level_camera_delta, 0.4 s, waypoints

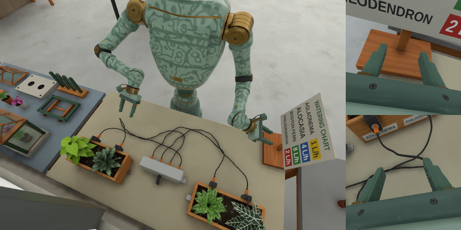R -297 751 508, -37 70 -61, -86 -1 50, 66. L 461 784 354, 86 44 -27, -29 -3 -96, 55. Base. Camera 902, -4 84 54, 100 4 0

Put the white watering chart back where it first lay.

R500501500 L514506495500500500497 B500500500
